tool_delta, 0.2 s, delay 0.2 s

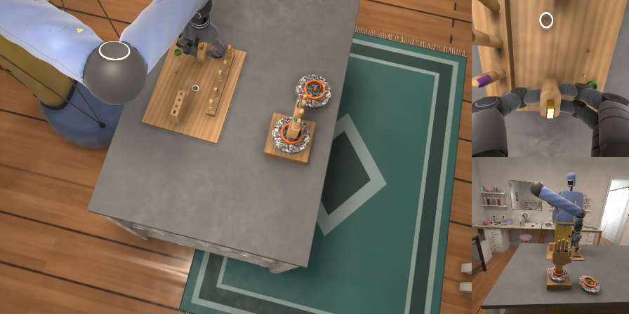R -96 1286 761, -2 100 1, -96 -2 28, 24, tips 0 -24 158, 15 21 159, -15 22 159. Base. Camera 2147, 1 96 29, 100 -1 0

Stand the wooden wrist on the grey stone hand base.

R497494440500500499485t500511496i500490497m500492496 B500500500
